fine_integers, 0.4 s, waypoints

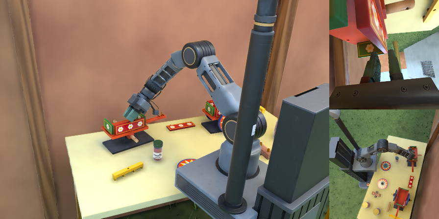R 583 135 922, 3 71 -71, -100 5 0, 19. Base. Camera -498 811 1585, 70 -57 -44, -62 -79 4
58301,13468,92173,-17059,18006,7130,1856,0,0,0

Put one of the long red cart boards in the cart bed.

58312,13475,92565,-17049,18081,7232,1856,102,0,-2
